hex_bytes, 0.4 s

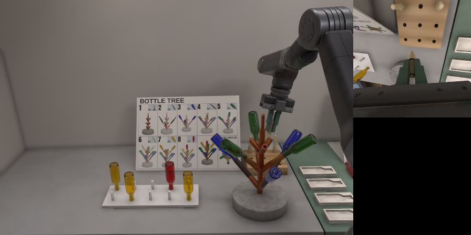R 320 528 1163, -23 96 -14, 97 24 1, 9. Base. Camera 712, -2 37 93, 100 5 0

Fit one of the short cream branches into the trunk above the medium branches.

40076A5ECAF4657804FF3800800800
